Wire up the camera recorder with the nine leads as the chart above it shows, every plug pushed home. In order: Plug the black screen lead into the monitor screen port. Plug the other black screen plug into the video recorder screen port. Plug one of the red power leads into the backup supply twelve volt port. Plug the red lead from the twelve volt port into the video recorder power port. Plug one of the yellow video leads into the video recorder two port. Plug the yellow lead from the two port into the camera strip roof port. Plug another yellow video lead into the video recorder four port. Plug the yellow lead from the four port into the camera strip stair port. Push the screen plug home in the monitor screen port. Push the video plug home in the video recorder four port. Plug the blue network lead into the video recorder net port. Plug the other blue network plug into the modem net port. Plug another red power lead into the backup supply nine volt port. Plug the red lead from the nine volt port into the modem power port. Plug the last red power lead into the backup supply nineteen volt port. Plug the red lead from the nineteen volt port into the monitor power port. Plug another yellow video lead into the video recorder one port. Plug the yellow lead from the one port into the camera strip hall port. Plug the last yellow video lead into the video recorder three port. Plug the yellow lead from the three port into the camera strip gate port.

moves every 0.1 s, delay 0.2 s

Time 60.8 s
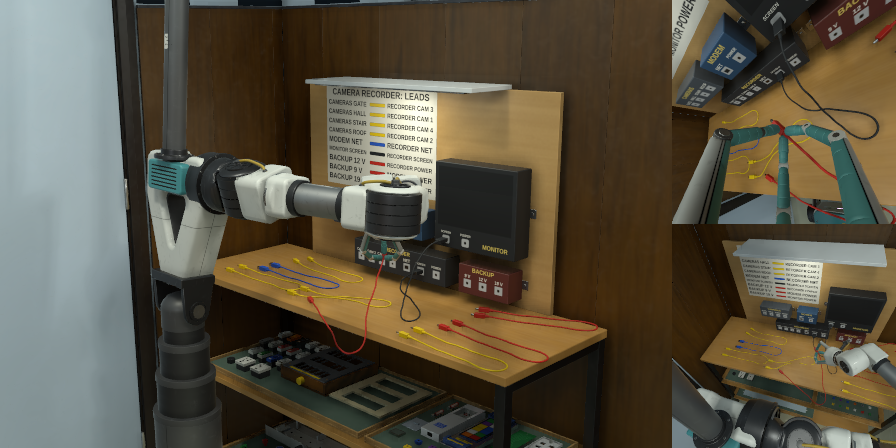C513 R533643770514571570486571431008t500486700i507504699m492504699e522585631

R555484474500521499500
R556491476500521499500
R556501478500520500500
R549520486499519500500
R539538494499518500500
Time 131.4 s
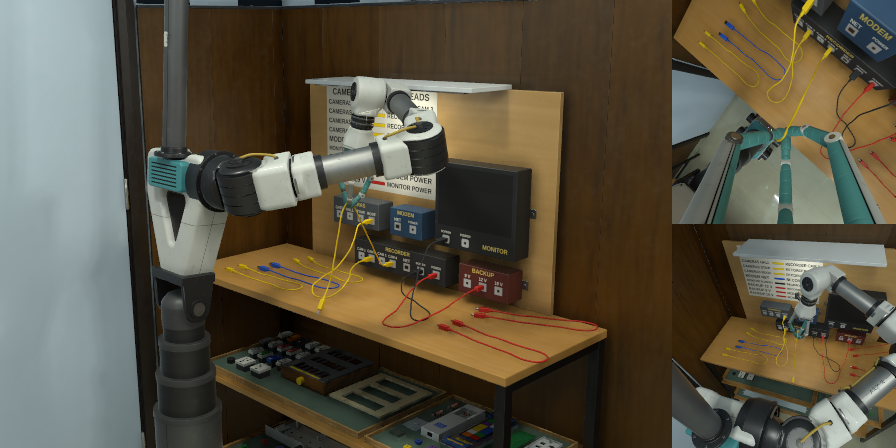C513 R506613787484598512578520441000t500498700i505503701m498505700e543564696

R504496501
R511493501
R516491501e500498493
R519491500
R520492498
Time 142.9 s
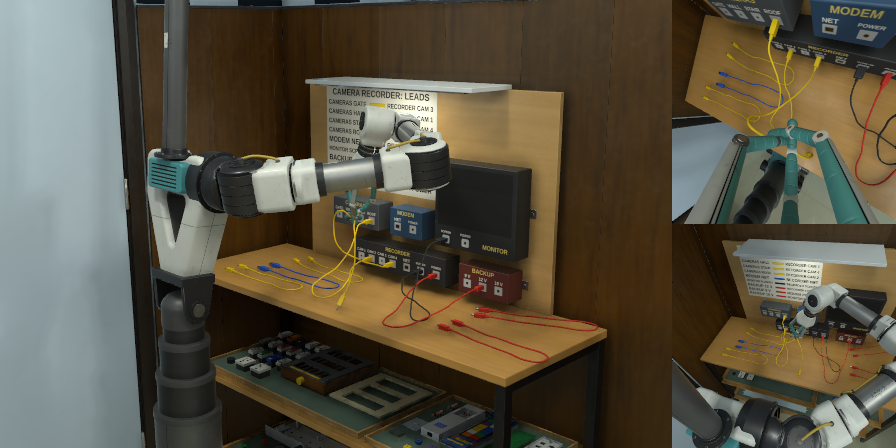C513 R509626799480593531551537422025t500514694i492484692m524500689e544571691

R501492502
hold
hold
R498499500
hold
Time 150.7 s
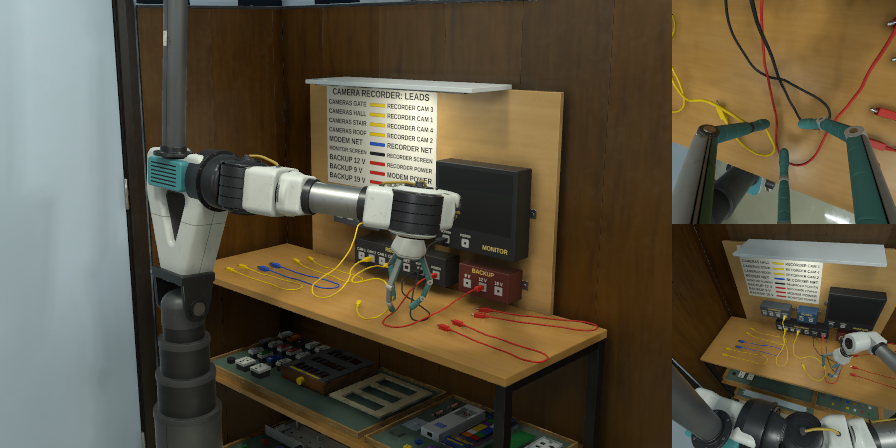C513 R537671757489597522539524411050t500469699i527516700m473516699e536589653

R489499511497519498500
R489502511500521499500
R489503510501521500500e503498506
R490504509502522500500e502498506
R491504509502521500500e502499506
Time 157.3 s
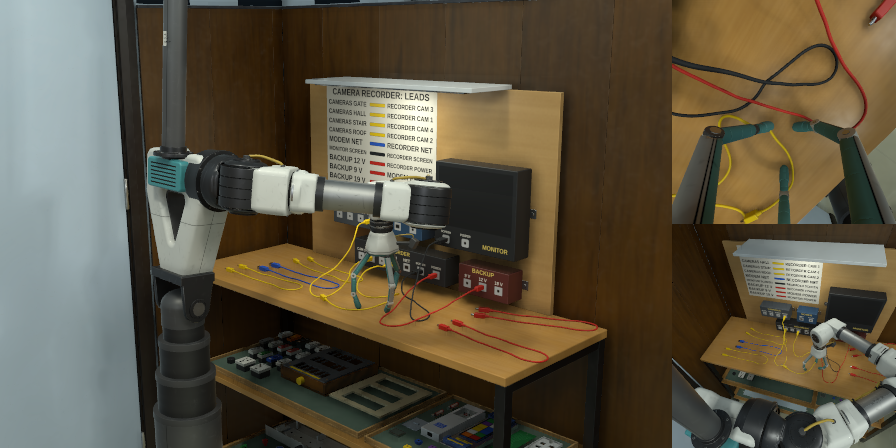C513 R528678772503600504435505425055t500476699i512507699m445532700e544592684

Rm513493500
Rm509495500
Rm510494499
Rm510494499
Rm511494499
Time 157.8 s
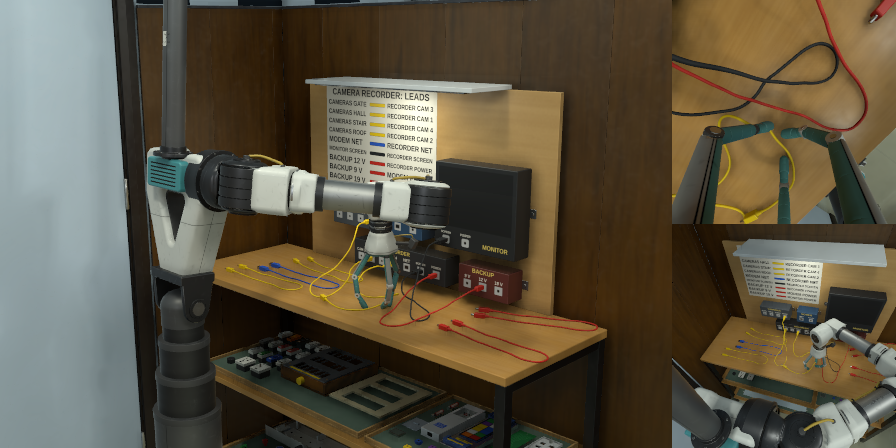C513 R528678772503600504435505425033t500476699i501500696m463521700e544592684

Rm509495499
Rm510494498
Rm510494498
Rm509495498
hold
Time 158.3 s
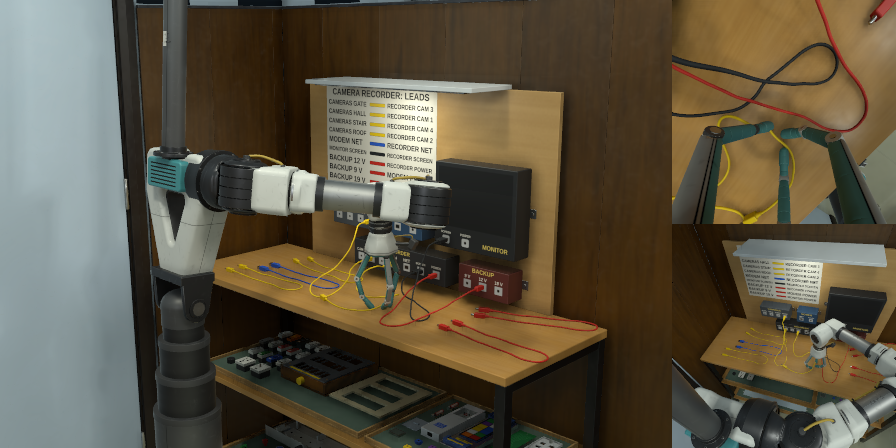C513 R528679772503600504434505425021t500476699i501500696m478513697e544592684

Rm503498499
hold
hold
R499498500
R499497500
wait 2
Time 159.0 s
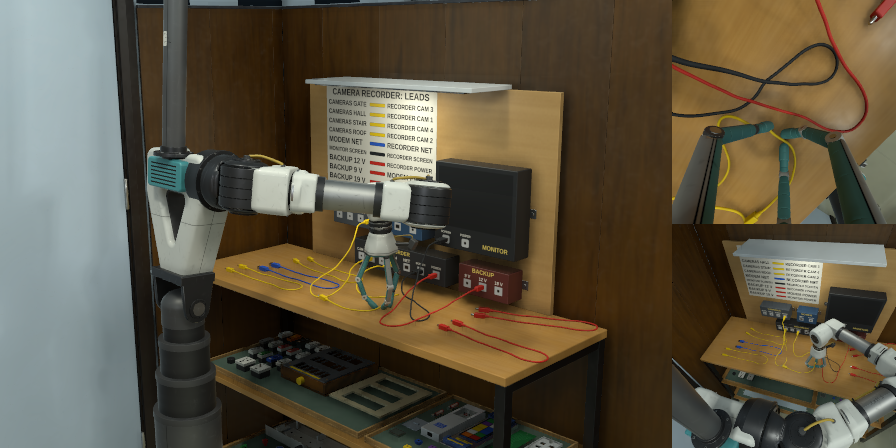C513 R528679772504600504435505425018t500475699i501500696m482510696e544592684

hold
Ri502501502m510495501
hold
Rm511494499
Rm513492497
Rm512492497
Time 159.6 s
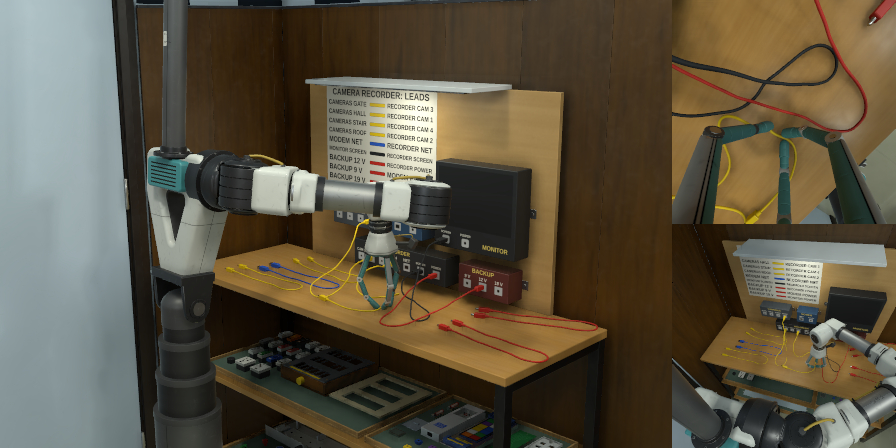C513 R528678772504600504435505425014t500475700i503501698m490507698e544592684

Rm510493497
hold
Ri497502499
hold
hold
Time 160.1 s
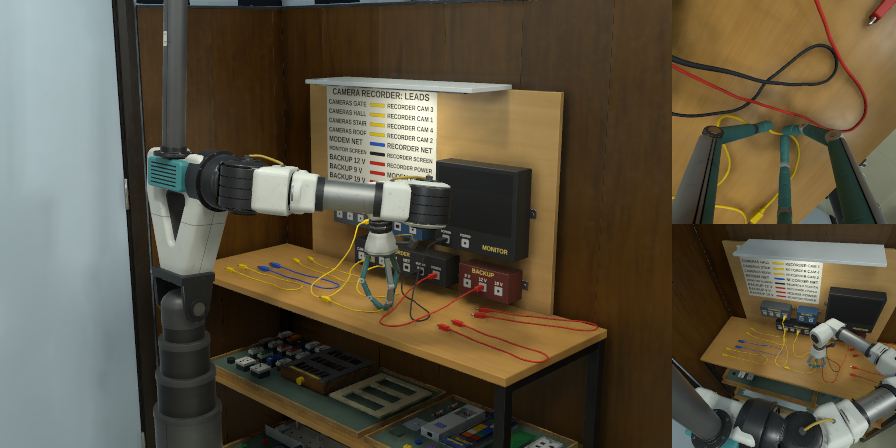C513 R528678772504600504435505425013t500474700i506500699m496504698e544592684

R498500499504500497500
R497501498507500494500e498497484
R496503497510500491500
R496503497511500490500i495503499
R496504498509500492500i492505499
R497505499506500495500i488506498m509492495
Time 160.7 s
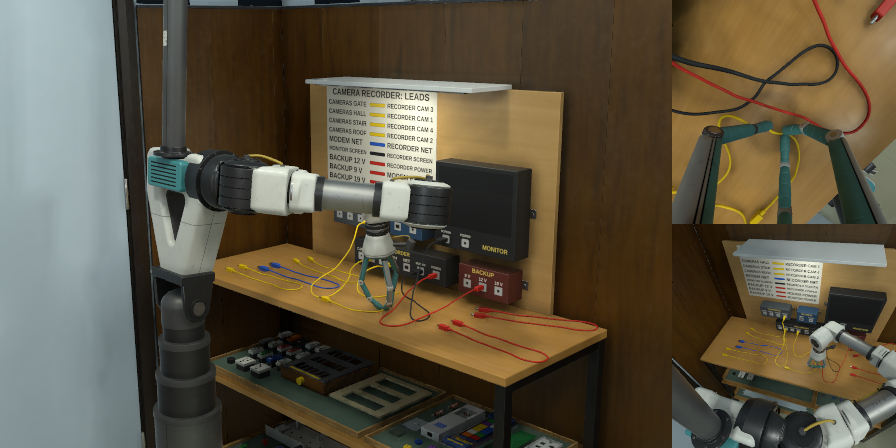C513 R528679772511599512435517426013t500474700i507500698m496504697e543591679

Ri485508498m514488493
R499504501501500499500i484507498m515487492
R499504501i483507498m514486492
Ri483507498m515487492
Rm509494496
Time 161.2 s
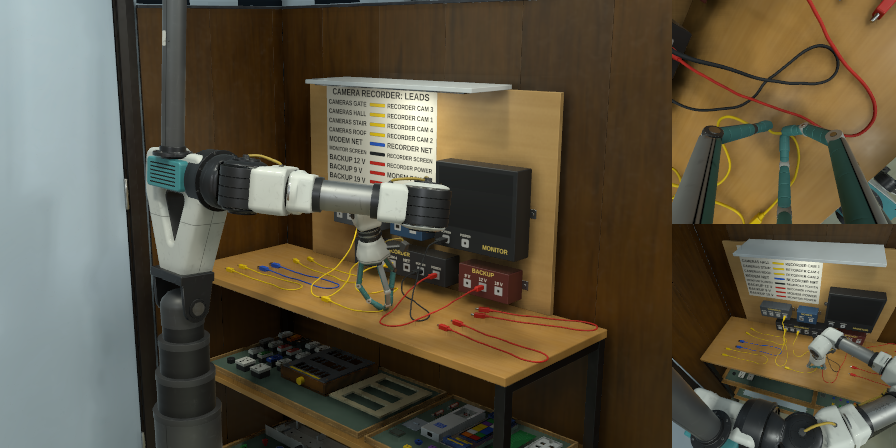C513 R528679772518596520437526427011t500473700i505499698m497502697e543591676

Rt500494500i485508498m508496497
Rt500485500m513495494
Rt500485500m518492491
Rt500484501m519494492
Rt500483500m521498491
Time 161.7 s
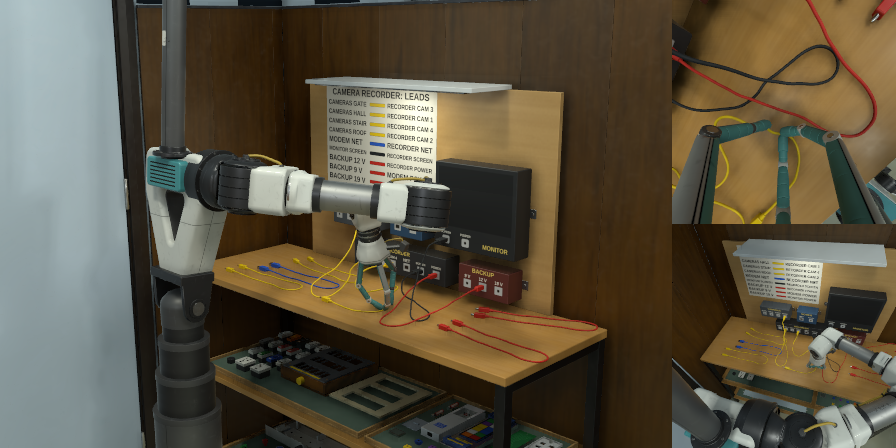C513 R528679772518596520437526427015t500468699i502497698m494500697e543592676

Rt500483500m521499492
Rt500484500m518499493
Rm511500497
Rm509501498
R499502500m514503496
Rm521504493
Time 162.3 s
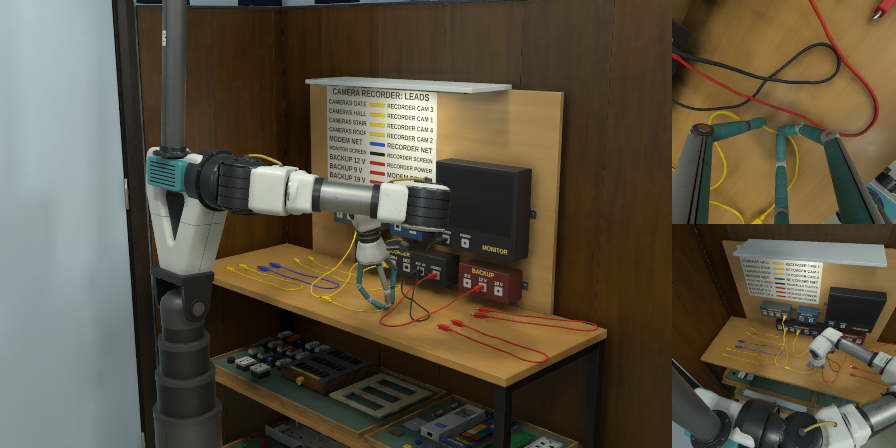C513 R528680772517596520437526427021t500462699i502493697m494497696e543592676

Rm523503492
Rm523502491
Rm523502491
Rt500492501m523502491
Rt500478501
Rt500478501
Rt500478501m518502494
Rt500478500m513502496
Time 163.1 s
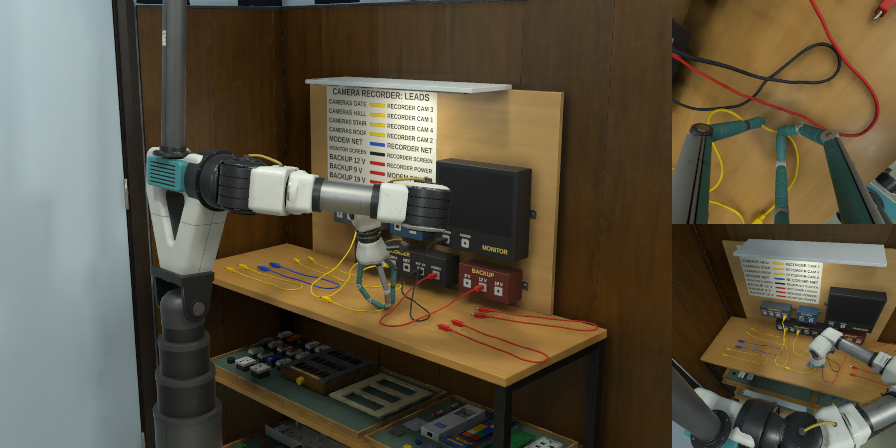C513 R528680772517596520437527427023t500459700i503493697m495497696e543592676

Rt500484499m518498493
Rt500485499m521497491
Rt500488499m521498491
Rt500491500m521499491
Rm522499491
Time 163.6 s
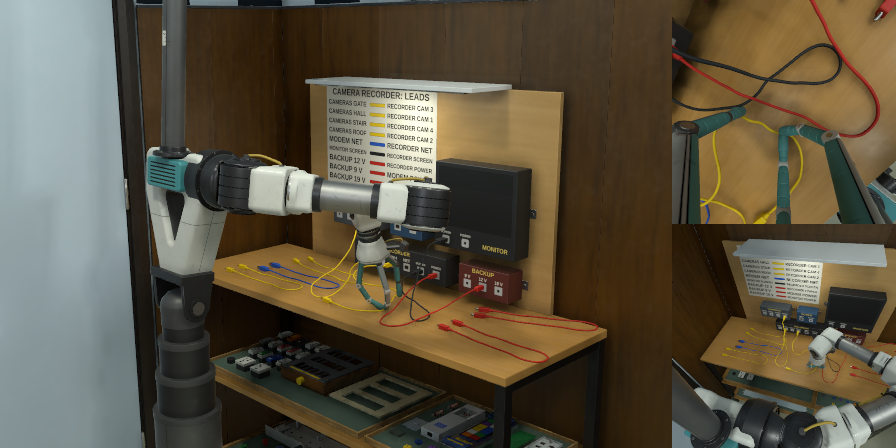C513 R528679773518596520437527427044t500424699i503496698m496501697e543591676

hold
hold
hold
hold
hold
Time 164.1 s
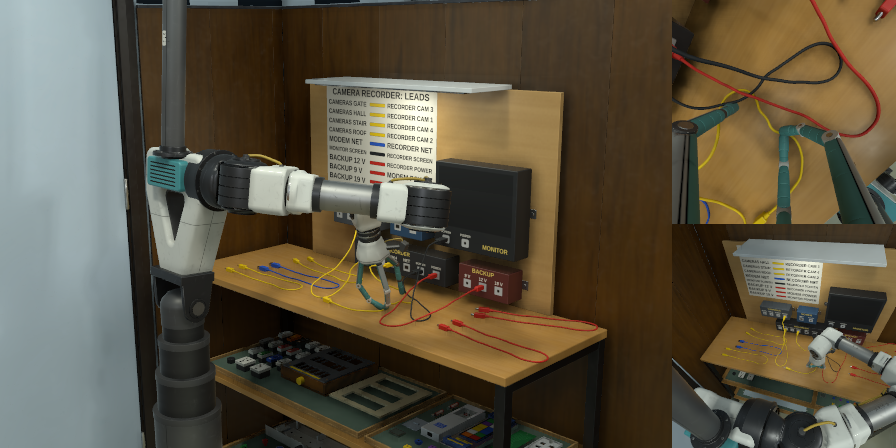C513 R528679773518596520437527427048t500417699i503496698m496502696e543591676

R498499498m511494495
R498495498m513493494
R498494499
Rm509494496
R499497500m508494496
Rm507494496
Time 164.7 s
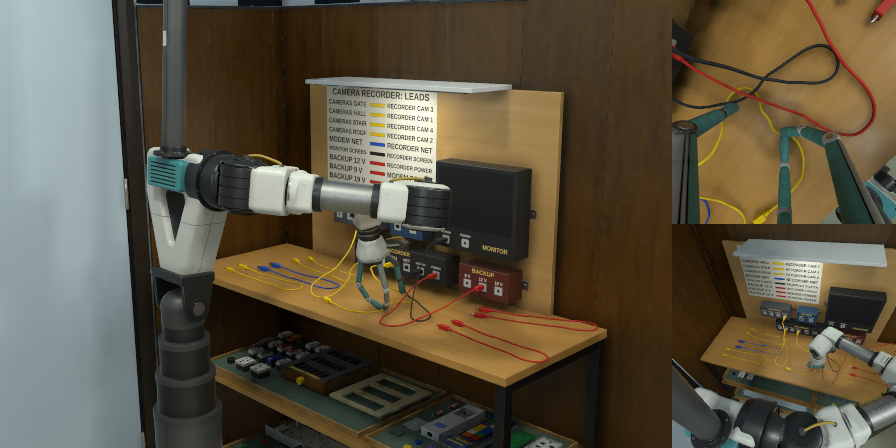C513 R528678772517596520437526427048t500417699i502499699m496504697e543591676

R499499500m508494496
Rt500508500i506504499m493502502
Rt500517503
Rt500517503i507504500
Rt500517501i509504501
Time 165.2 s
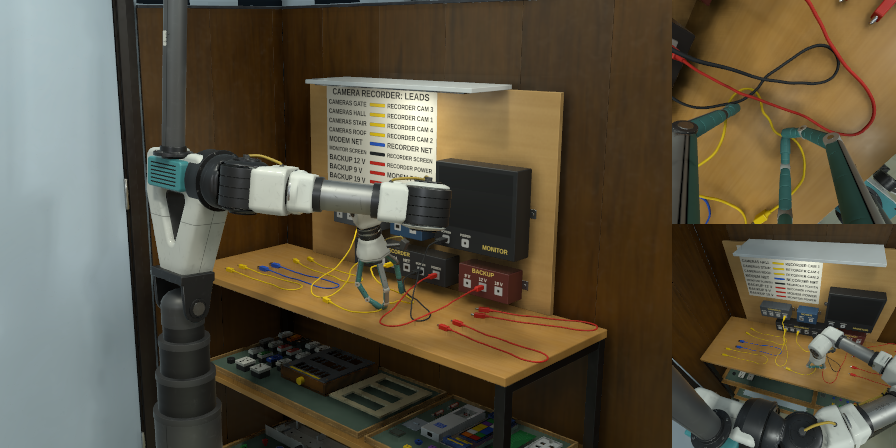C513 R528678772517597520437526427049t500426700i504504698m489506699e543591676

Rt500517501
Rt500517500
Rt500517499
Rt500517499
Rt500516498
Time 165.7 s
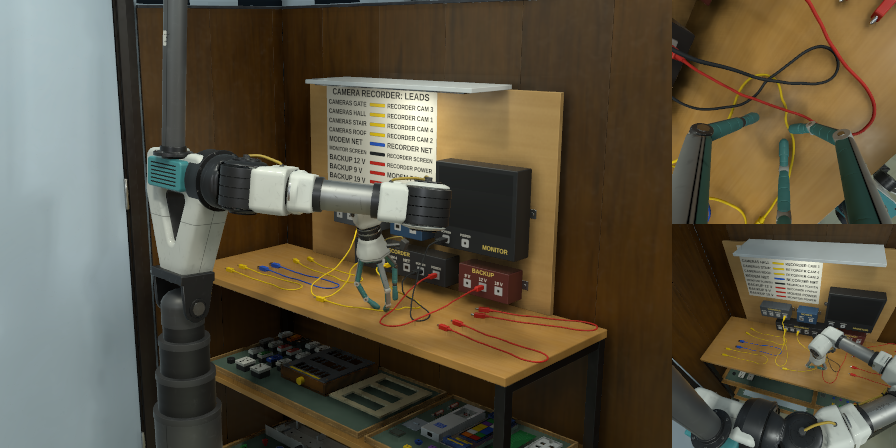C513 R528678772517597520437526427037t500455702i513508699m487507700e543591676

Rt500513499
Rt500512499
Rt500510499
Rt500510499
hold
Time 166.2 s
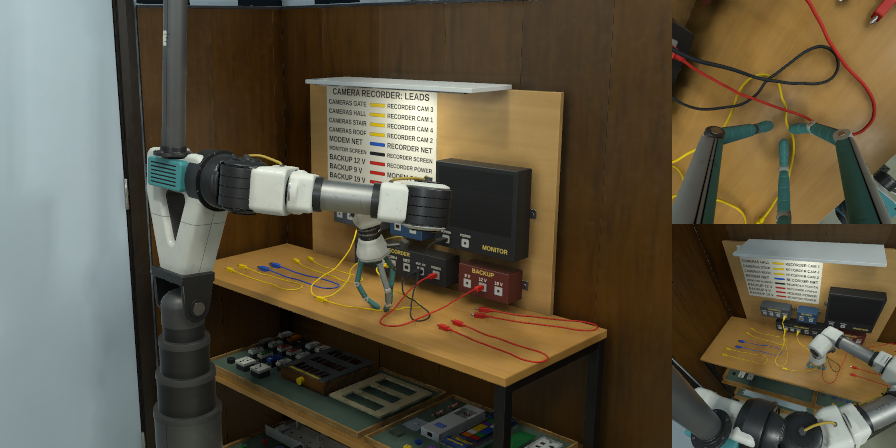C513 R528678772517597520437526427022t500478700i513508699m487507700e543591676

R498497500500499500500t500502500i499499500m501500500
R496490500501496499500t500502499i497499499m503498499
R494483500502493498500t500509497i488493496m513493495
R491480500504488497500t500502499i498499499m503498499
R489482500505483496500t500508498i490494497m510494497
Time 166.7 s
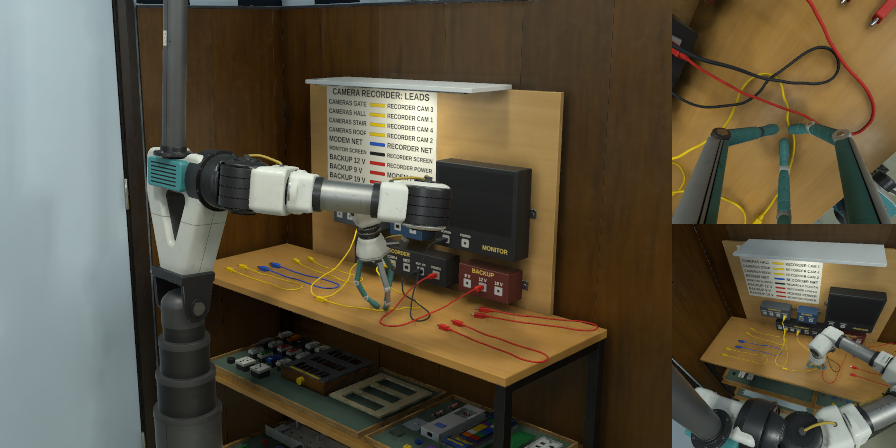C513 R527675772517596521440527425008t500488698i509505698m492505698e542590674

R487486500505480496500t500496502i506503502m493504502
R487488501506480497500m493504502
R487490501506480497500i506504502
R487491501507480498500
R488492500507480498500
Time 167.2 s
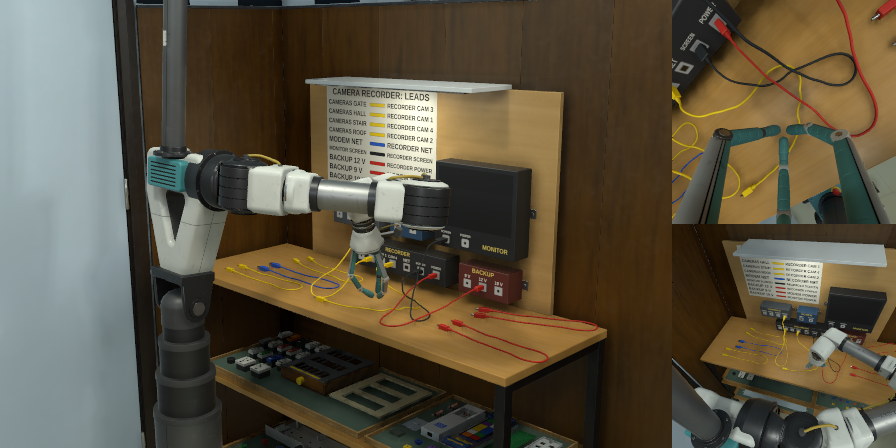C513 R522669773514593534464537414013t500486699i511506699m489506699e541589666

R488493500507480498500e491496474
R488494501507480499500
R488494502507480499500
R488495502507480500500
R488496501507479500500
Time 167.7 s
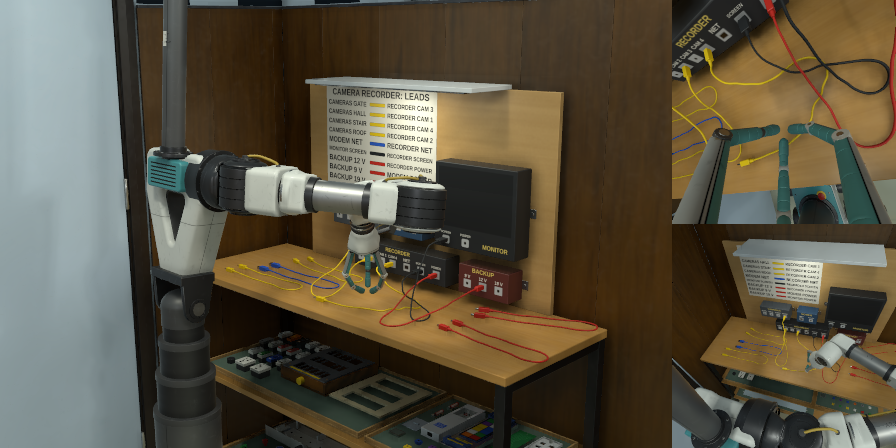C513 R517666774504589546493546412014t500486699i512507699m488506699e537588657

R489496501507479501500
R489497502507480501500
R489497503507480501500
R488498503507480502500
R488499503507480502500
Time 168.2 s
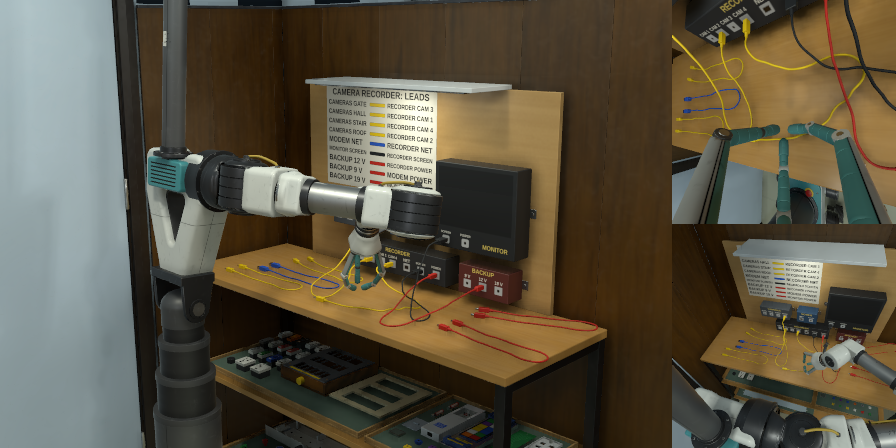C513 R511665776489584553517554418014t500486699i512507699m488506699e535589651

R488500504507480503500
R488500505507480503500
R487501506507479503500
R486503507507479504500
R486506507506480504500
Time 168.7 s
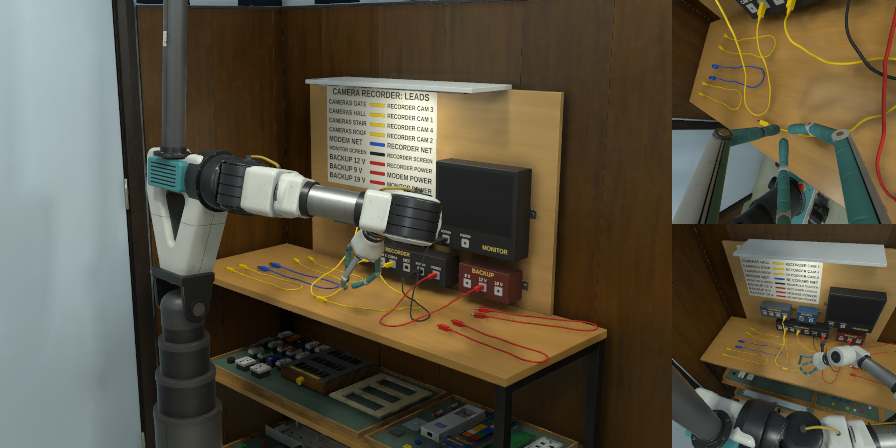C513 R505664777469578555538563432014t500486699i512507699m488506699e534592650

R485511508505483504500
R486513508504487503500
R488513507502492502500e504508513
R491510505501496500500
R495506503
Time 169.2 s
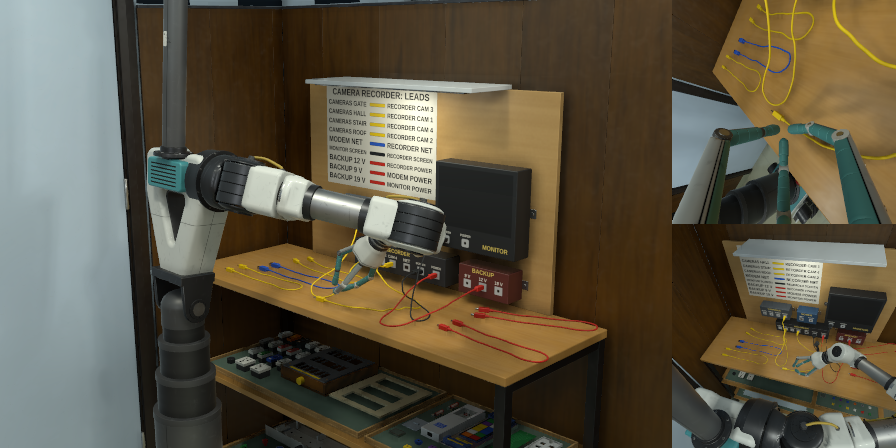C513 R499668780451571550550570449014t500486699i512507699m488506699e536598656

hold
R498500501500500500500
hold
hold
hold
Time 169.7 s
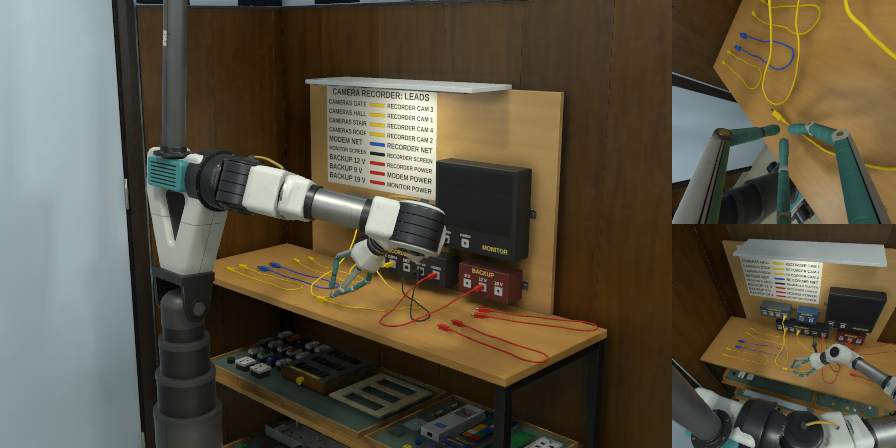C513 R497671781450571549551571451014t500486699i512507699m488506699e537599659

R492503508
R486508515500499500500
R482514520
R482516520
R486516515
R490513509
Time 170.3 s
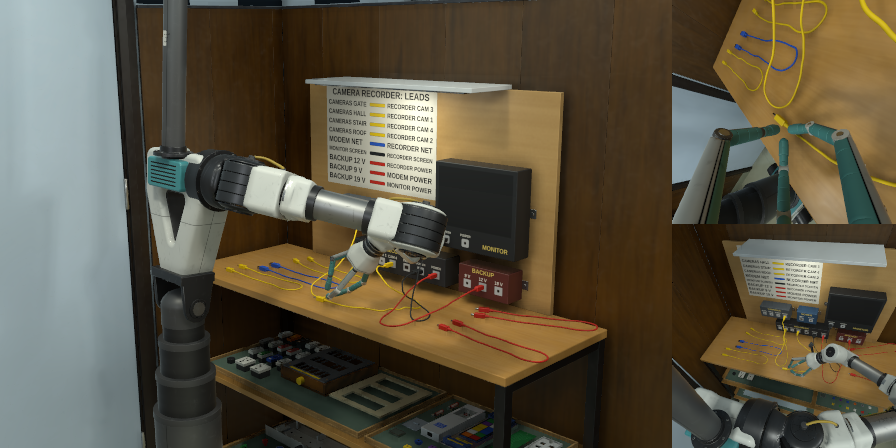C513 R493674786449571549551571451014t500486699i512507699m488506699e539602666

R495508504
R497503502
Rm500502501
Ri501502501
R498501500i501503501
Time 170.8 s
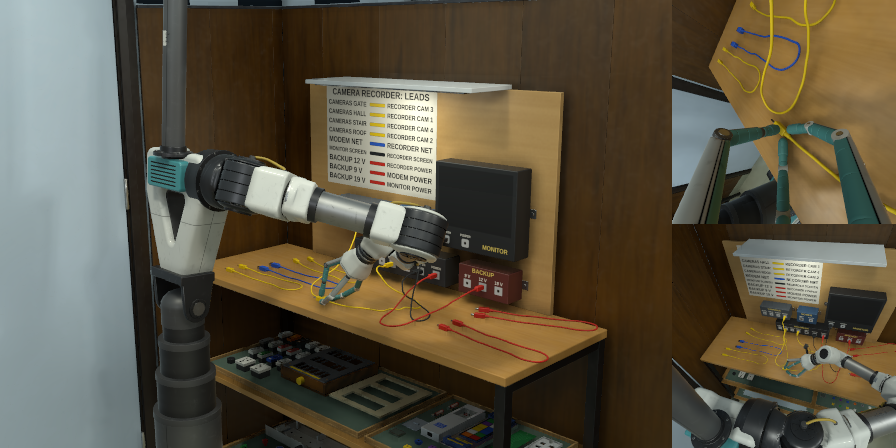C513 R490678790449571549551571451013t500486699i511505699m488505699e539604669

Ri495499501m506499501
Ri488496497m513496496
Ri489497497m511497497
Ri493500498m508500498
Ri493502498
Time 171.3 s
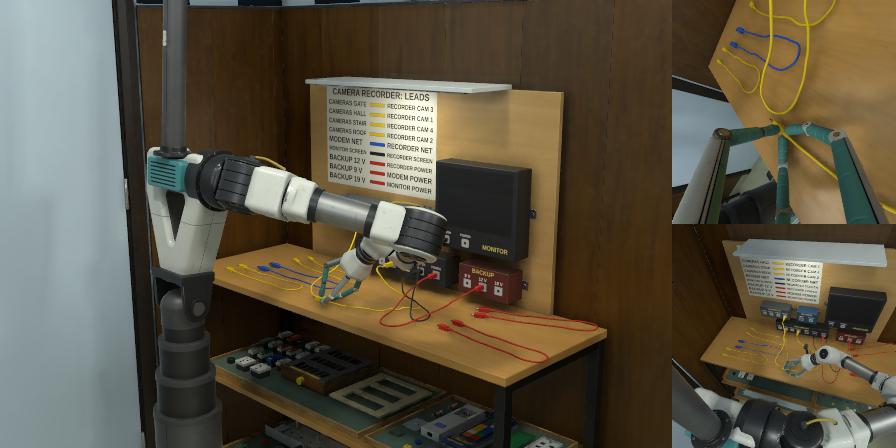C513 R490679790449571549551571451007t500486699i508502699m493502699e539604669

Rm507501498
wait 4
R498490500
R498479500500501500500
R498466500500506500500
R498458500500512500500e499477484
R497455501500517500500
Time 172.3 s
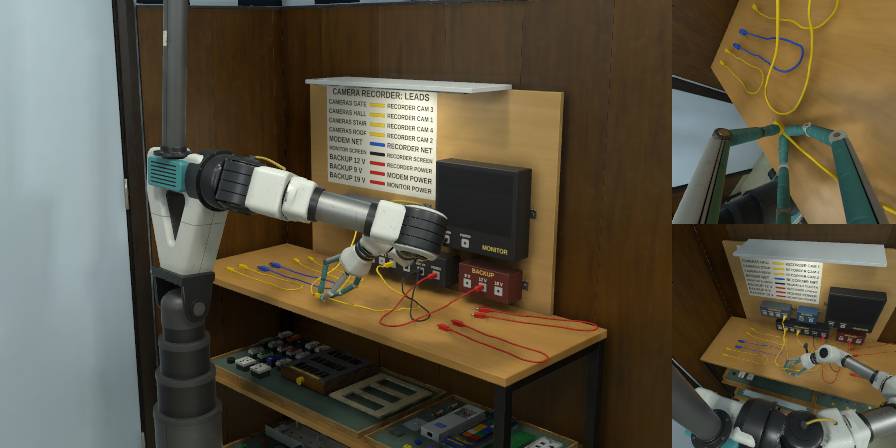C513 R490673790450571550550571450008t500486699i508504699m493504699e539602668

R495454503500520500500
R495458508500522500500
R495461513500523500500
R495467518500523500500
R494471521499523500500
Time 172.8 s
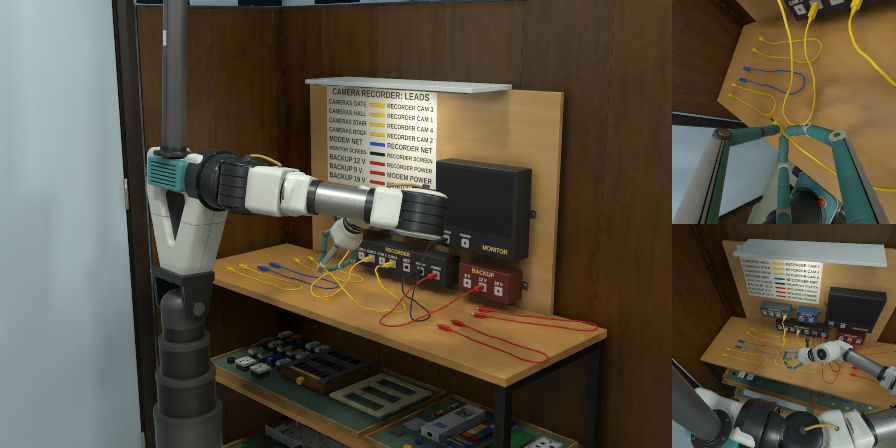C513 R490654793468571563533571438008t500486699i508504699m493504699e540591664

R494475524499523500500
R495477526500524500500
R495479528500524500500e509485545
R495480529500524500500e507486553
R495482530500524500500e505487558
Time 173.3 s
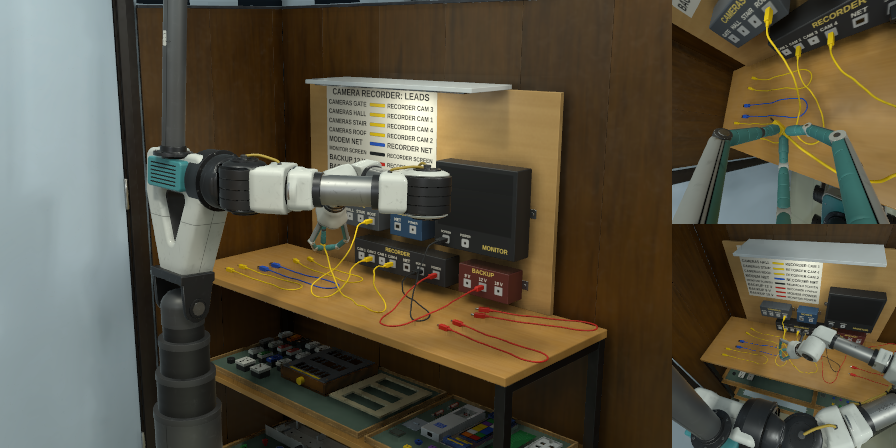C513 R490644804491571570509571430008t500486699i508504699m493504699e544583679

R495484530500524500500e502490561
R495484531500524500500e497490566
R495484532500524500500e493490567
R496485533500524500500e487490568
R496486534501524499500e483490567
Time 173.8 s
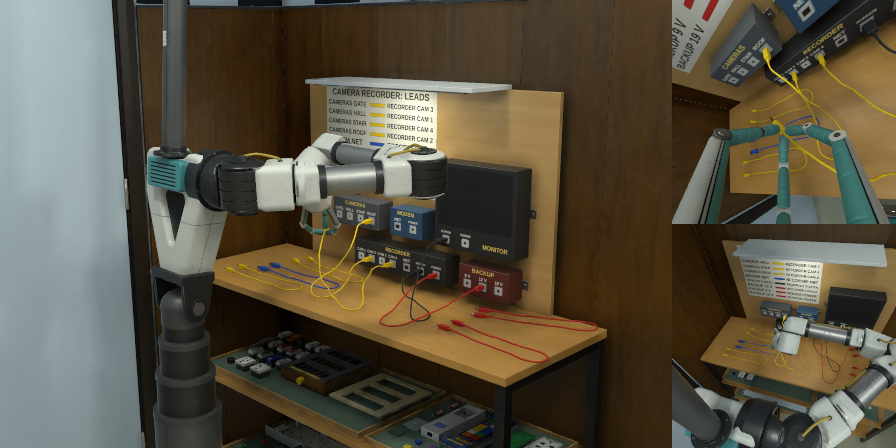C513 R490637816514571569486570430008t500486699i508504699m493504699e544579702

R497488536500524499500
R499490538500524499500
R506498539500523500500
R512507538500522499500
R520513535500519499500
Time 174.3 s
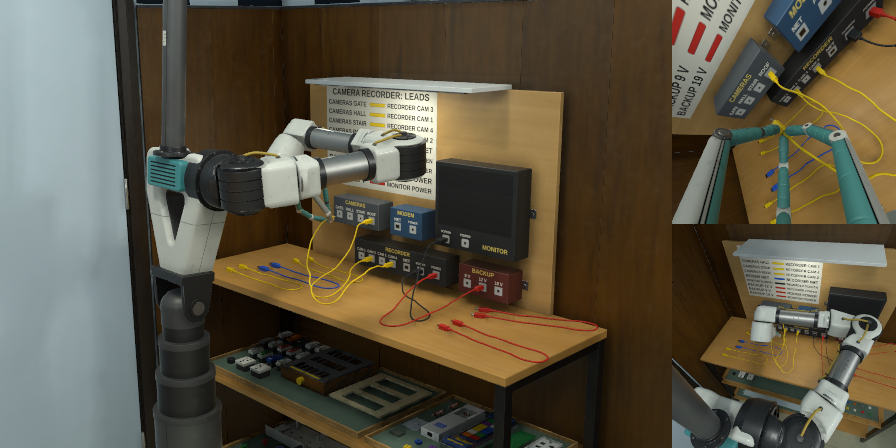C513 R491632831538571559462570440008t500486699i508504699m493504699e536575733

R525512532501515499500
R525508526501509500500
R522505520
R514502514e501501499
R508500508
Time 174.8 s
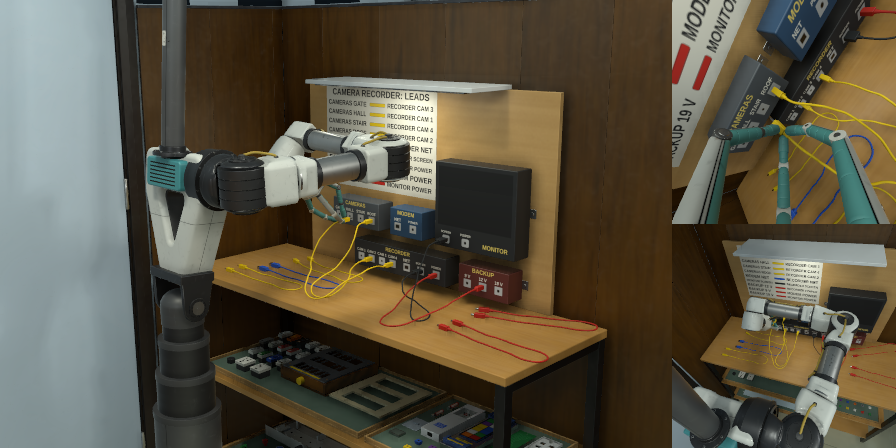C513 R503637846551571549449570451008t500486699i508504699m493504699e528578748

R503499505
hold
hold
R499499500
hold
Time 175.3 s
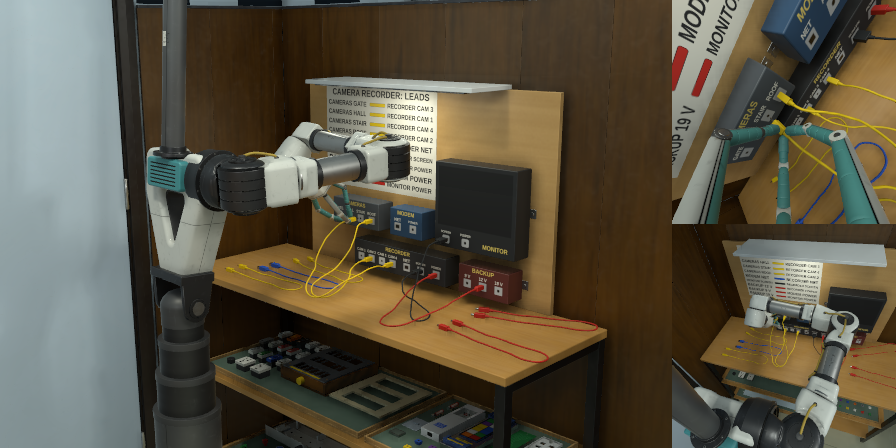C513 R506637848551571549449571451008t500486699i508504699m493504699e528578748

hold
R500500501499498500500
R501500503499497501500
R501500502499497501500
R501500502499498501500
R503499504
R506499507
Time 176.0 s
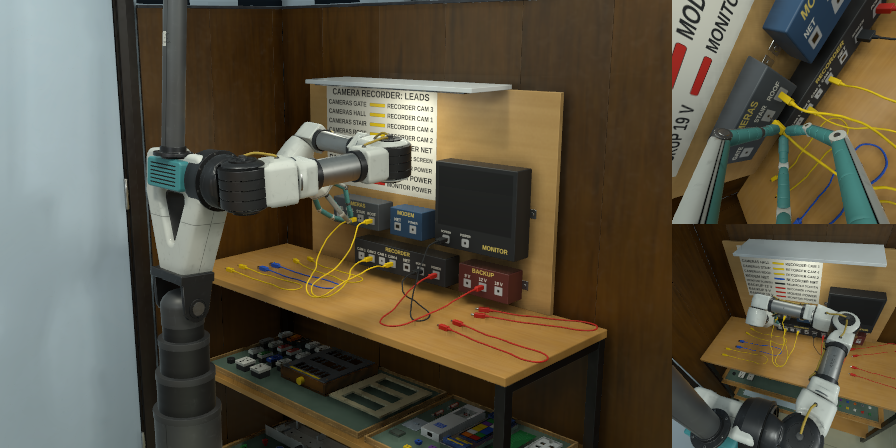C513 R506638849549572550450569449008t500486699i508504699m493504699e529578746

R509497510501501499500
R511495512502502498500
R512493513
R514492514
R512493511
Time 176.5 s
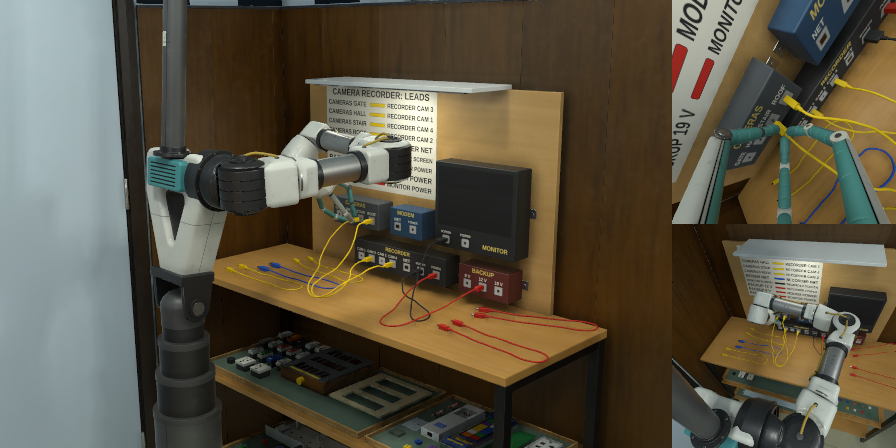C513 R509637852549571550450570449011t500486699i508508699m492507699e529578747

R511496509i494490497m507490497
Ri493491497m507491497
hold
hold
hold
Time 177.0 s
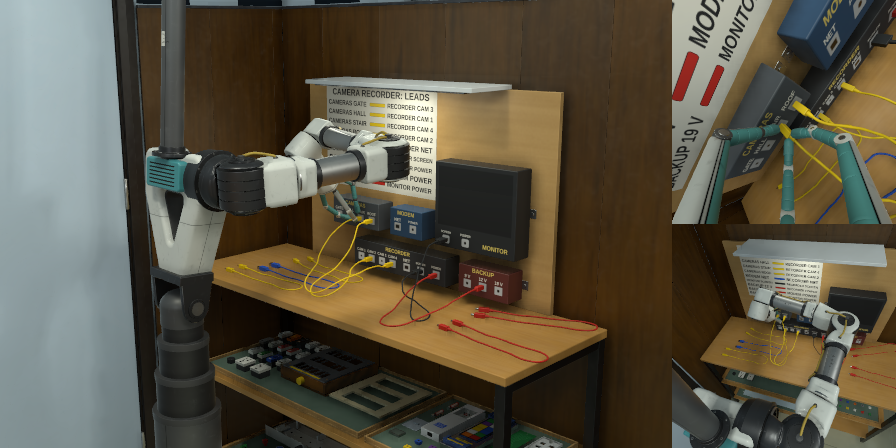C513 R511636854549572549449570449018t500486699i508515699m492514699e528578747

R507500506
R508500507
R509500508
R509499508
hold
R509500507
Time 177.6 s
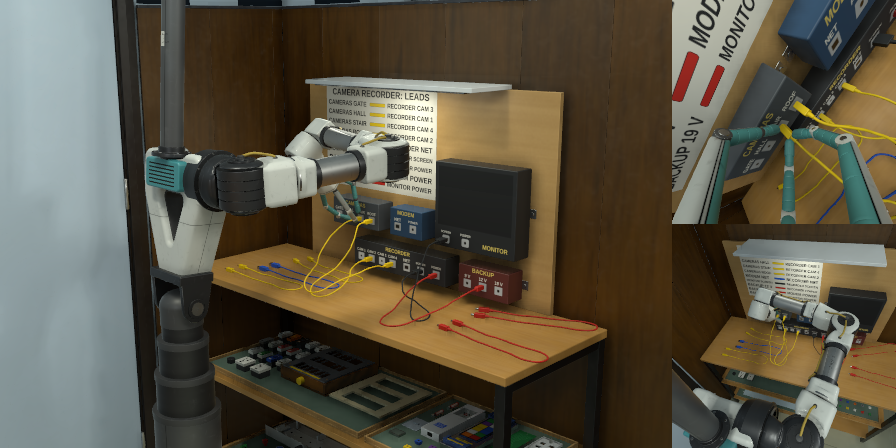C513 R512636855549572549449570449020t500486699i508516699m492515699e528578748

hold
hold
R499499499i494499499m503500500
R495498496501500499500t500497501i500505500m501501500
R492498493t500499501i501506501m500502501
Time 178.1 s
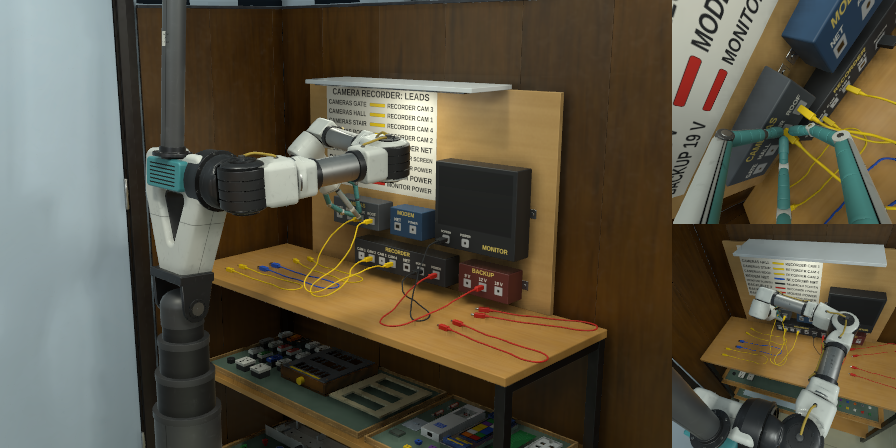C513 R514635856550571550450570450005t500492697i509506698m492504698e529578747

R490497490m500502500
R487493485
R488487480
R493483469
R501482459t500498500i501497500m498501500e515486470
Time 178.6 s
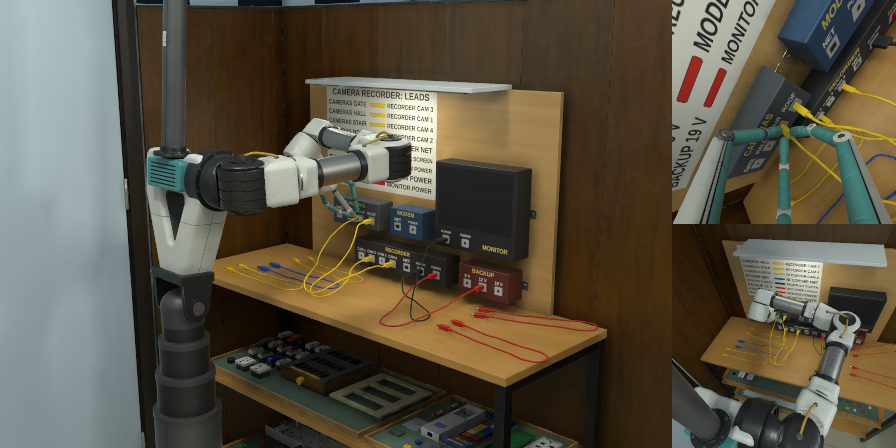C513 R510634852550570550450571450010t500491698i510512699m491506699e530577746

R511485450500501500500t500496501i501496500
R521489445i501496500
R529494443499502500500i501498500m499500500
R534497443t500499500
R536500445499502500500
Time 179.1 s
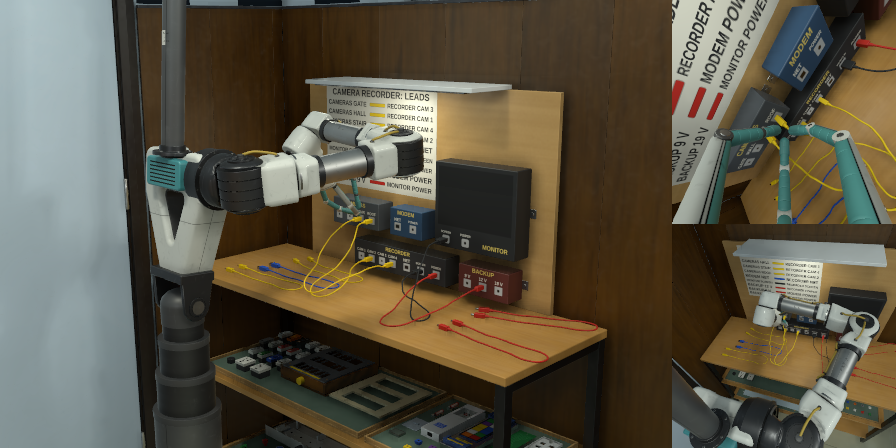C513 R515628832551570551450572451013t500488699i511508699m489507699e538573727

R538501447e514505429
R541503450e509505427
R543504451e504505424
R544506453
R545507456
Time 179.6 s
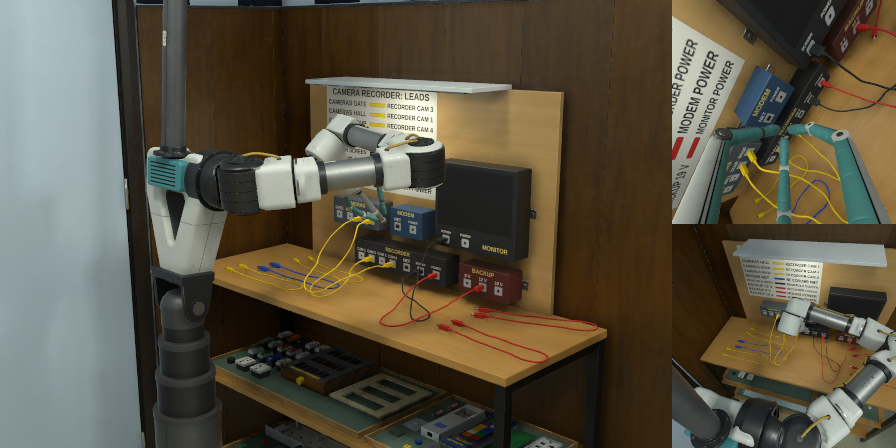C513 R533629808551570549449571452014t500487699i511507699m489507699e544575695

R544510463
R542510472
R536510483
R529510492
R520508499
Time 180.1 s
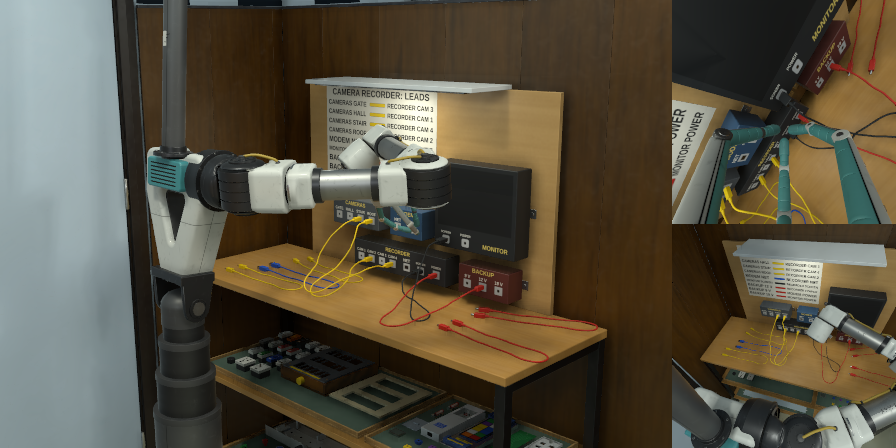C513 R551632792551571549449571451014t500487699i511507699m489507699e542579673

R512505503e499500497
R506502503
R502500503
hold
hold
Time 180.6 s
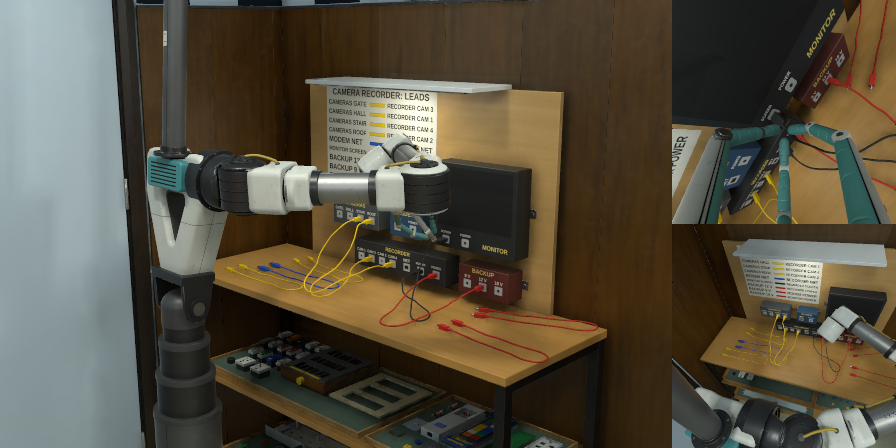C513 R561636791551571549449571451014t500487699i511507699m489507699e541580669

hold
R502503504500501500500
R505507507
R507509510
R506508509
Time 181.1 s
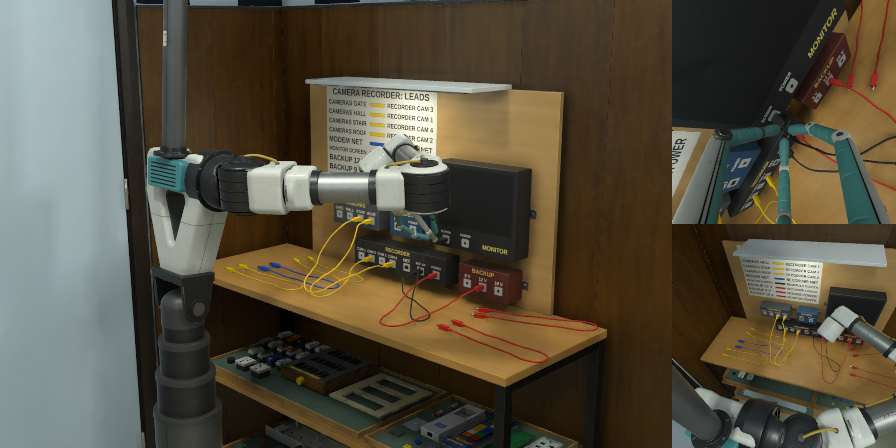C513 R561637792552570549449571452014t500487699i511507699m489507699e541580669

R503505505
R501502502
hold
hold
hold
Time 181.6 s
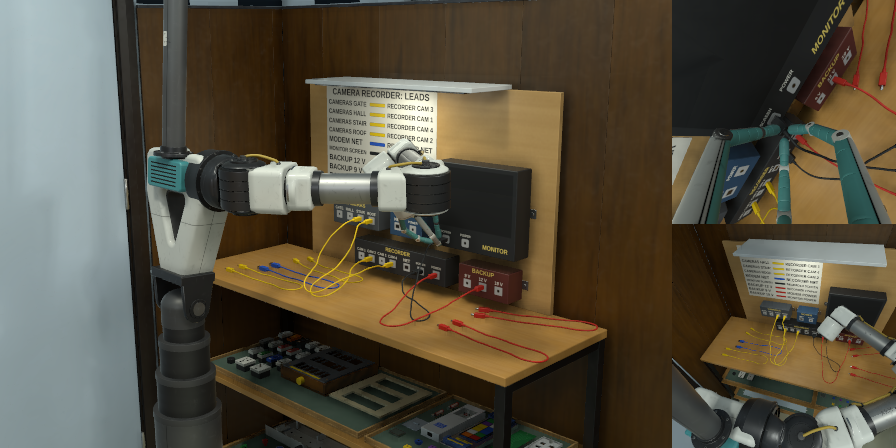C513 R564640794552571548448571452014t500487699i511507699m489507699e542582672

Ri486491495m513492495
hold
Ri485490493m513492495
Ri484491493m517493493
Rm518495492
Ri484493493m519497492
